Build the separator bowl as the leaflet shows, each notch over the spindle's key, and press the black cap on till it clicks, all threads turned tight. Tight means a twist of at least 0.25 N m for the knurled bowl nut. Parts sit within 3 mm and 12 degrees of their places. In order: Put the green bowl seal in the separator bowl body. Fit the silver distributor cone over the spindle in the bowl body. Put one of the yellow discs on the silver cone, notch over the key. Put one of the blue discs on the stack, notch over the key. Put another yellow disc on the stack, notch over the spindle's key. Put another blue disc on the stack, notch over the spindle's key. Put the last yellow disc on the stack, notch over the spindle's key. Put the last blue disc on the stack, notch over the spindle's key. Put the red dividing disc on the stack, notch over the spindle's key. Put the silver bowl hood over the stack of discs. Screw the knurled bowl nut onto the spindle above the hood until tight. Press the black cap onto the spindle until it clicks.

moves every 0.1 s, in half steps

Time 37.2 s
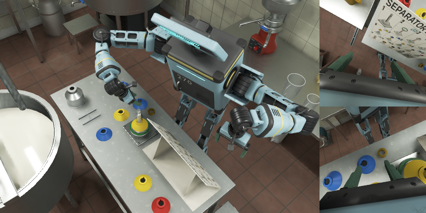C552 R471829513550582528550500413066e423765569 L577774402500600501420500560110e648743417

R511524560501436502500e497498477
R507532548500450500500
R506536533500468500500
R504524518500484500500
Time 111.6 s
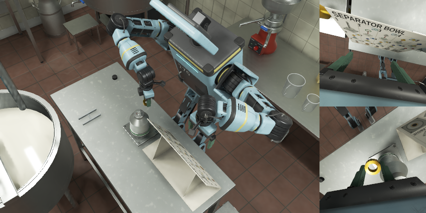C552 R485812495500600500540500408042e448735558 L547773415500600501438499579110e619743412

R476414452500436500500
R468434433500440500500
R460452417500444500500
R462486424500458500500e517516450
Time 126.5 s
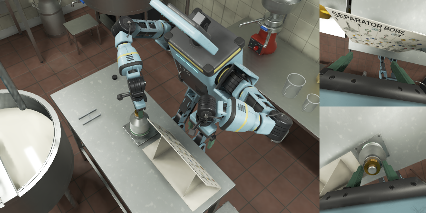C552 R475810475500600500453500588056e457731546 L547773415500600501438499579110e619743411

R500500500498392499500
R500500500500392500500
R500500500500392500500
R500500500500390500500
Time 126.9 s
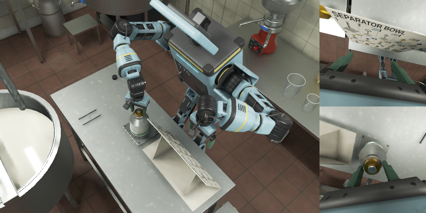C552 R475810475500600500403500526056e453736547 L547773415500600501438499579110e619743411

R500500500500392500500e490518503
R500500500498392499500
R500500500498392499500
R500502500500390500500e493520500
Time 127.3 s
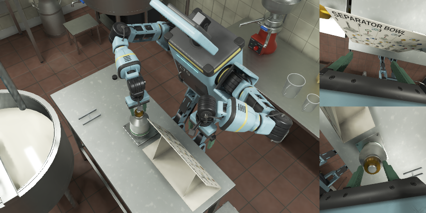C552 R475810475500600500415500448056e451741547 L547773415500600501438499579110e619743411

R500500500499390502500
R501500498498392499500
R502502501500392500500e494516501
R500500500500392500500
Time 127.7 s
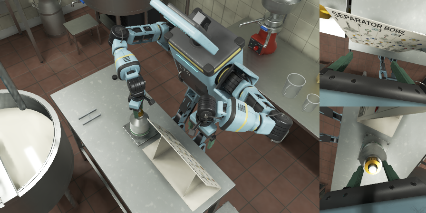C552 R475810475500600500481500402056e449745547 L547773415500600501438500579110e619743412

R500498500500392500500
R500502500500392500500
R500500500500392500500e497510500
R500500500500392500500
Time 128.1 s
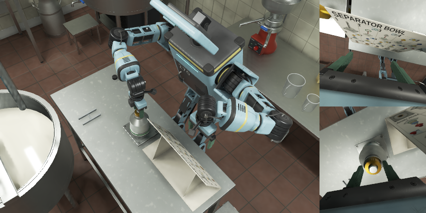C552 R475810475500600500558500419056e448748547 L547774415500600501438500579110e619743412

R500500500498390499500
R500500500498400499500
R500500500500422500500
R500500500499446502500e500498500
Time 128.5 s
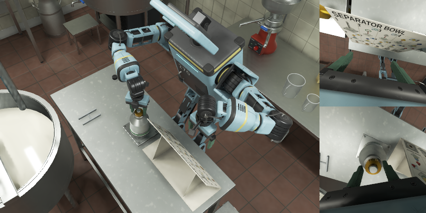C552 R475810475500600500597500477056e448751547 L547773415500600501438500579110e619743412

R500500500499474502500
R500500500500494500500
R500500500
hold
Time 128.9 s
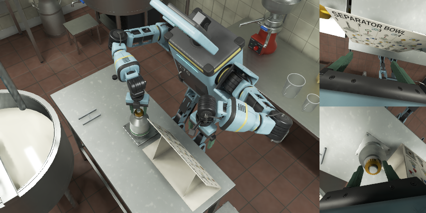C552 R475810475500600500599500489056e448751547 L547773415500600501438499579110e619743412

R500500500500500500474
hold
hold
hold
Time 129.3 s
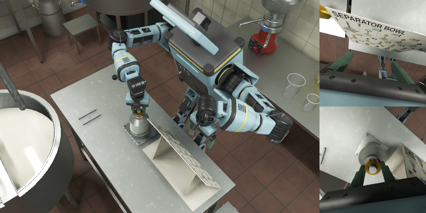C552 R475810475500600500599500489043e448751547 L547773415500600501438499579110e619743412

R497500500500512500500
R497500500502538501500
R497500500502566501500
R497500500500590500500
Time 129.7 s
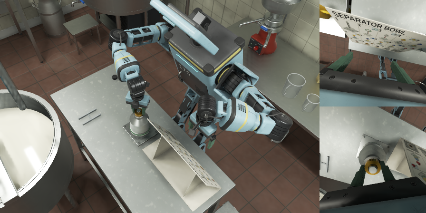C552 R475810475500600500593500463043e448750547 L547773415500600501438499579110e619743411

R497500500502604501500
R497500500502610501500e506480499
R497500500502612501500
R497500500502610501500
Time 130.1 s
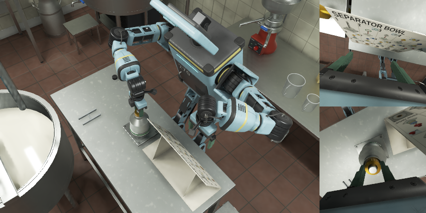C552 R475810475500600500539499408043e449747547 L547774415500600501438499579110e619743411

R497500500502610501500
R496500502503610500500e507478500
R496500502503612500500
R496500502503612500500
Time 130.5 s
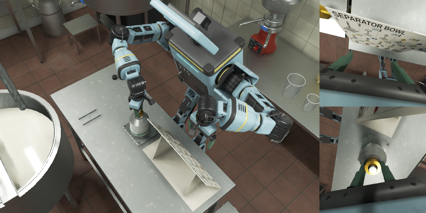C552 R475810475501600499459499409043e450743547 L547773415500600501438499579110e619743412

R496500502503610500500
R496500502503610500500
R496500502503612500500e511478496
R498500503503612500500
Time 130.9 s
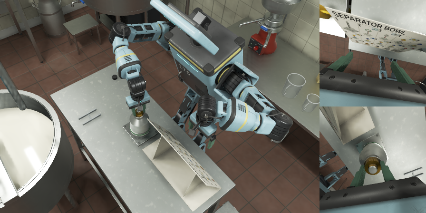C552 R475810475500600499405499467043e451740547 L547774415500600501438499579110e619743412

R498500503504610498500
R498500503504610498500e514476495
R498500503501610498500
R498500503501610498500
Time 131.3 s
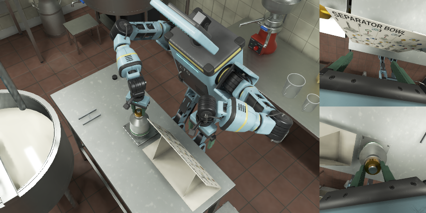C552 R475810475499600499412500547043e454735546 L547773415500600501438499579110e619743412

R498500503501610498500e515474496
R498500503501612498500
R498500503501612498500
R499500502501610498500
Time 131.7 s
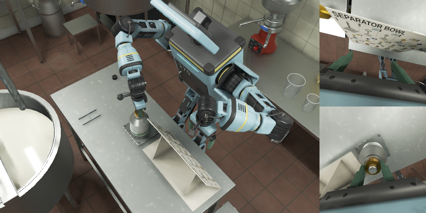C552 R475810475500600500474500597043e458729546 L547774415500600501438499579110e619742412

R499500502500610500500e524470495
R497500500500610500500
R497500500502602501500
R497500500502580501500
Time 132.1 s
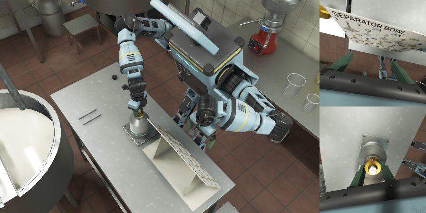C552 R475810475500600500551500586043e462724544 L547773415500600501438499579110e619743412

R497500500502552501500
R497500500502526501500
hold
hold
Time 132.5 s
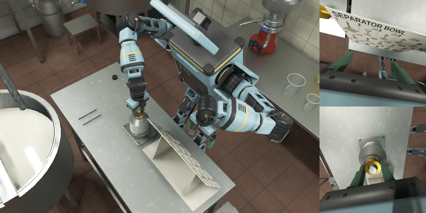C552 R475810475500600500570500571043e464722544 L547773415500600501438499579110e619743412

R497500500500500500513
hold
hold
hold
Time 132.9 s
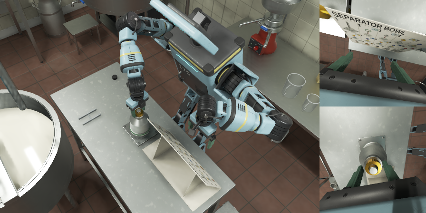C552 R474810475500600499570500571056e464722544 L547773415500600501438500579110e619743412

R500500500502498501500
R500500500500476500500
R500500500500448500500
R502500501500422500500
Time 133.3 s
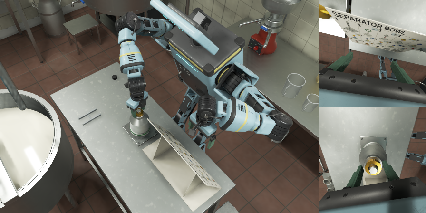C552 R475810475500600500556500583056e463723544 L547773415500600501438499579110e619743412

R500500500500402500500
R500500500500394500500e478526506
R500500500500392500500
R500500500500390500500
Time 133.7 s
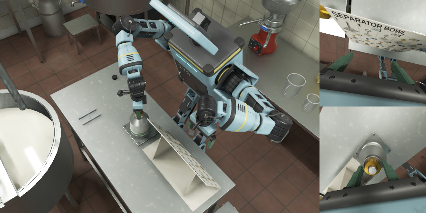C552 R475810475500600500482500598056e458729546 L547774415500600501438499579110e619743411

R500500500500390500500
R500502500500392500500e485522504
R500500500498392499500
R501500498498392499500
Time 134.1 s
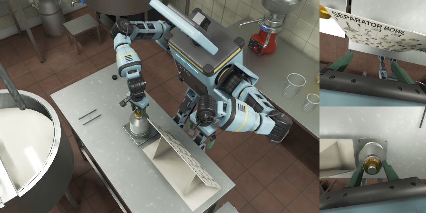C552 R475810475500600500416500554056e454735547 L547773415500600501438499579110e619743411

R500500500500392500500
R500500500500392500500e492518501
R500500500500392500500
R500500500499392502500
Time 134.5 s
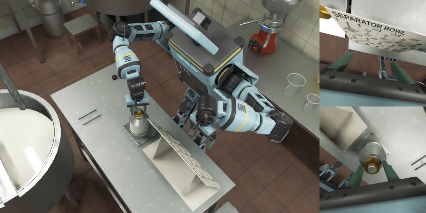C552 R475810475500600500403500475056e452739547 L547773415500600501438499579110e619743412

R500502500498390499500
R500500500498390499500e493514502
R500500500500394500500
R502500501500404500500
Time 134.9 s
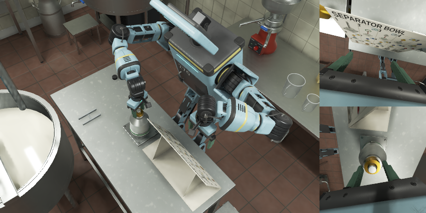C552 R475810475500600500452500412056e450743547 L547773415500600501438500579110e619743412

R500500500500416500500
R500500500500436500500
R500500500500454500500
R500502500500474500500
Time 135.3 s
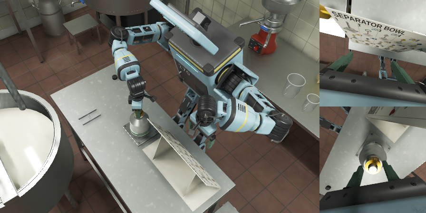C552 R475810475500600500500500400056e449746547 L547773415500600501438500579110e619743412

hold
hold
R500500500500500500474
hold
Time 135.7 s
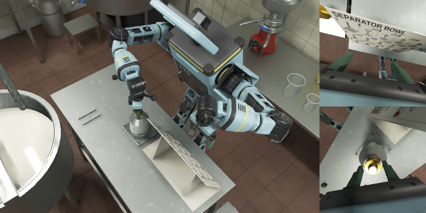C552 R475811475500600500505500400052e449747547 L547773415500600501438500579110e619743412

hold
hold
R502498501500504500500
R502500501500524500500
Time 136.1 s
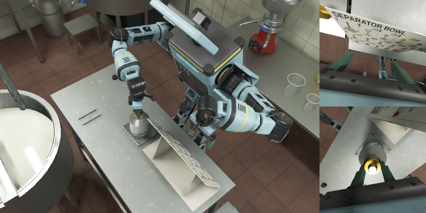C552 R475811475500600500504500400043e449747547 L547774415500600501438499579110e619743412

R502500501500552500500e504484501
R500500500500578500500
R500500500500598500500
R500500500500606500500
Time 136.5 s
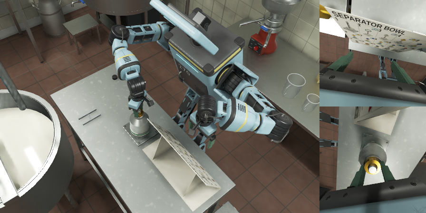C552 R475811475500600500451500413043e450744547 L547773415500600501438500579110e619743412

R500500500500608500500
R500500500501610498500e510478497
R500500500501610498500
R498500499501610498500
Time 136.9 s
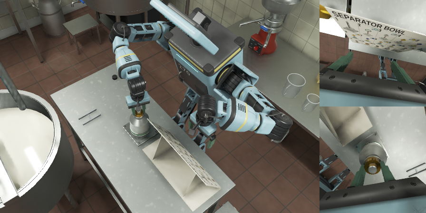C552 R475811475500600499403500476043e452739547 L547773415500600501438500579110e619743412

R498500499501608498500
R498500499501610498500
R497500500500610500500e514472498
R496500499500610500500
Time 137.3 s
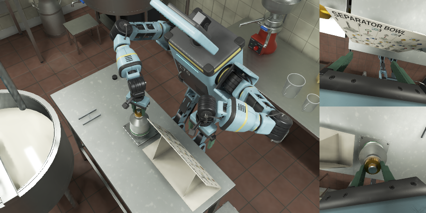C552 R475811475500600500416500554043e454735546 L547774415500600501438500579110e619743411

R496500499500608500500
R496500499500586500500
R494500501500560500500
R494500501500544500500
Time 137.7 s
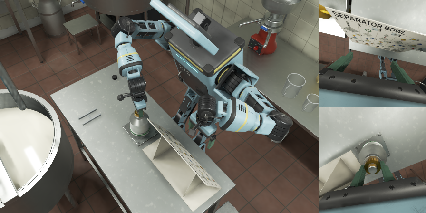C552 R475811475501600500465500594043e457731546 L547773415500600501438499579110e619743411

R494498501502540501500
R494498501502540501500
R494498501502540501500
R494498501502538501500
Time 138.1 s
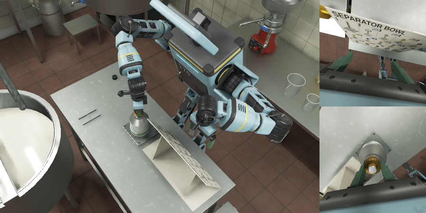C552 R475811475501600500495500600043e458729546 L547773415500600501438499579110e619743411

R494498501502538501500
R494498501502540501500e514484495
R494498501502540501500
R500500500500500500500
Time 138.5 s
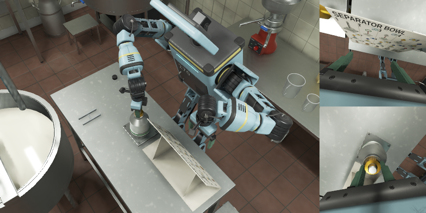C552 R475811475500600500521500598043e460726545 L547773415500600501438499579110e619743412

R500500500
hold
hold
hold
R500500500500498500518
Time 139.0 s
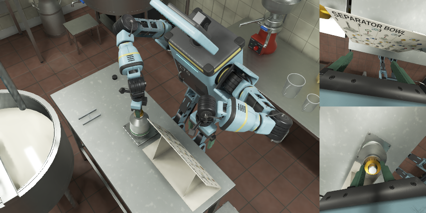C552 R475811475501600499516500599042e460727545 L547773415500600501438500579110e619743412

hold
hold
hold
hold
R499480502
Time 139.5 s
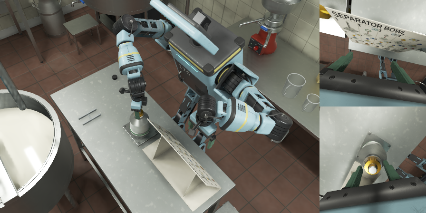C552 R475811475501600499515500599060e460727545 L547773415500600501438499579110e619743412

R498448503
R488438526500492500500
R470450565500478500497
R456476595500464500500
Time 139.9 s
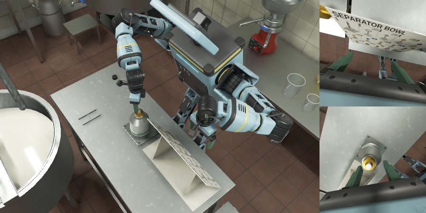C552 R472800482500600499508501600060e457722554 L547774415500600501438499579110e619743411

R450504605500456500500
R451522608502450501500
R452528607502444501500
R452532607500440500500e470530605
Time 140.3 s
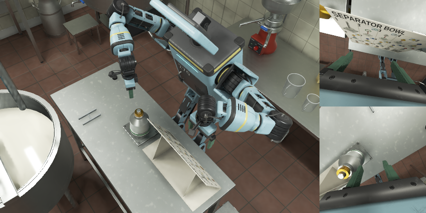C552 R461803505500600499470501595057e447725578 L547774415500600501438499579110e619743412

R452534607501436498500
R452534607502432501500
R450534605502432501500e483570615
R450534605500432500500
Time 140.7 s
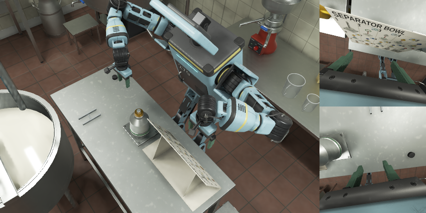C552 R451810529500600500428500570057e443737603 L547773415500600501438499579110e619743411

R450534605500434500500
R453538605500434500500
R453540602500434500500e529572605
R451546601500438503500
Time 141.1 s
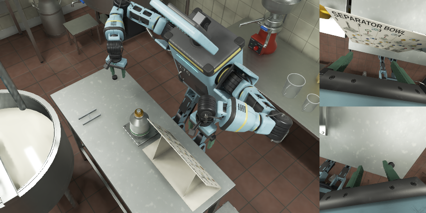C552 R440819552501600500404501527057e447752628 L547774415500600501438499579110e619743411

R454554598500442503500
R458566589500448500500
R462578579500454500500
R473578559502466501500
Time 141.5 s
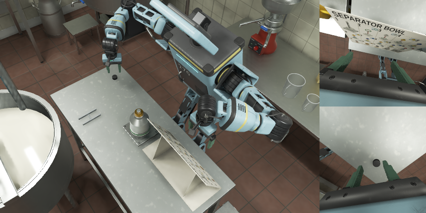C552 R431833572501600500401501488057e457765643 L547773415500600501438499579110e619743411

R483568535502478501500
R492544514499488502500
R498518503
hold
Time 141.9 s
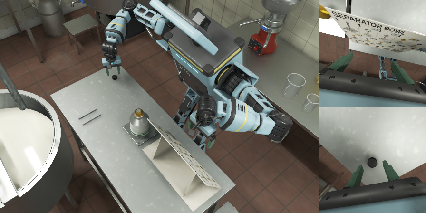C552 R429843576500600500403500477057e458767645 L547773415500600501438499579110e619743411

R500500500
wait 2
R500502500
R502516504
R502532507
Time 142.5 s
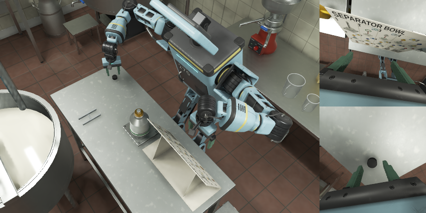C552 R429844577500600499403500477057e458767645 L547773415500600501438499579110e619743411

R502538507
R500536503e496508492
R502524501e496510492
R502514501
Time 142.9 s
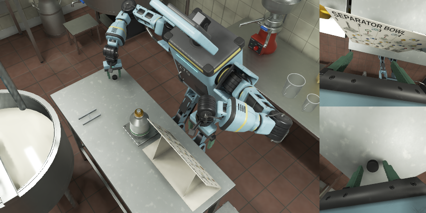C552 R429852578500600500403500477057e457769644 L547773415500600501438500579110e619743411

R500506500500500500500
R500502500
hold
R498498499500500500463
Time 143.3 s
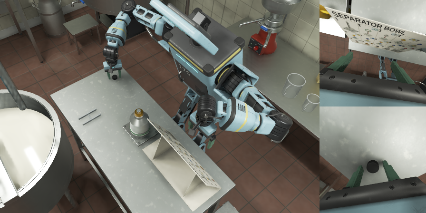C552 R429852578500600500403500477057e457769644 L547773415500600501438500579110e619743411

hold
R500500500
hold
hold
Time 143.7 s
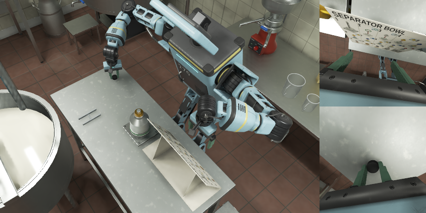C552 R429852578500600500403500477033e457769644 L547773415500600501438499579110e619743411

hold
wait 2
R501478498
R506454489
R516436462
